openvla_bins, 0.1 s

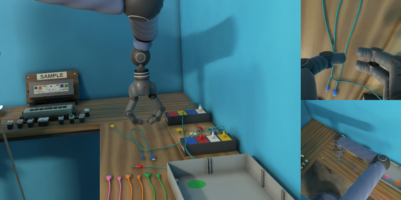R -19 92 1588, 7 97 24, 93 -15 33, 18, tips 0 -21 158, 15 19 160, -15 20 160. Base. Camera 537, -6 -97 -24

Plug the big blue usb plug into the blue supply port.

127 131 132 128 130 129 30 128 128 128 128 128 128 128 128 128 128 128 128
